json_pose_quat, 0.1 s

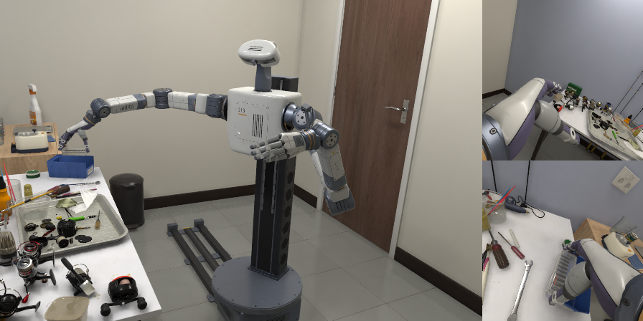R 479 -719 150, 17 7 -98, 60 -80 5, 96, tips 9 -10 122, 22 108 123, 3 105 122, -14 105 120, -30 108 100. L 515 272 346, 39 -82 -41, -91 -29 -29, 96, tips 15 12 123, 21 -106 124, 4 -106 125, -13 -107 122, -28 -104 102. Base. Camera 1534 874 671, -80 -52 -29, -56 83 4
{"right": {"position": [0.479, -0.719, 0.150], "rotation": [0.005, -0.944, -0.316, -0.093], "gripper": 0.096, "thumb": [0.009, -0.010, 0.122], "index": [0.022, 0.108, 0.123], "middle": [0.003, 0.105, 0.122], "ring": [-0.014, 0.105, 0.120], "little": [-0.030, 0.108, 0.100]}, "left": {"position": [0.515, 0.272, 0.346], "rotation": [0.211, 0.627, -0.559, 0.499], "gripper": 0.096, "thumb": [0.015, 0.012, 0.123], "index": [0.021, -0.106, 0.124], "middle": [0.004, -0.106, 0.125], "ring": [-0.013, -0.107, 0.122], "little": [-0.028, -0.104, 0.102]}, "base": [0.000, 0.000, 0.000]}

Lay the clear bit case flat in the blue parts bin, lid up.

{"right": {"position": [0.479, -0.718, 0.152], "rotation": [0.004, -0.944, -0.316, -0.092], "gripper": 0.088, "thumb": [0.006, -0.003, 0.123], "middle": [0.004, 0.100, 0.123], "ring": [-0.013, 0.097, 0.122], "little": [-0.030, 0.109, 0.099]}, "left": {"position": [0.516, 0.274, 0.345], "rotation": [0.211, 0.627, -0.559, 0.500]}, "base": [-0.016, -0.028, -0.036]}
